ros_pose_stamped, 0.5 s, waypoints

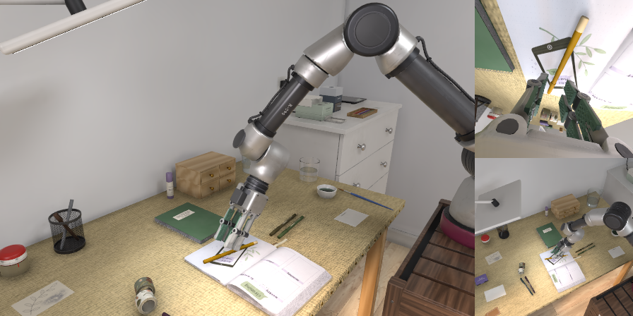R 777 269 56, 15 53 -84, -97 25 -1, 32. Camera 249 882 563, 60 -73 -33, -77 -64 1
pose: {position: {x: 0.7766, y: 0.2688, z: 0.0558}, orientation: {x: -0.587, y: 0.758, z: 0.171, w: 0.230}}
gripper: {position: 0.0324}

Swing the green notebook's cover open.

pose: {position: {x: 0.8081, y: 0.2248, z: 0.1112}, orientation: {x: -0.768, y: 0.579, z: 0.081, w: 0.262}}
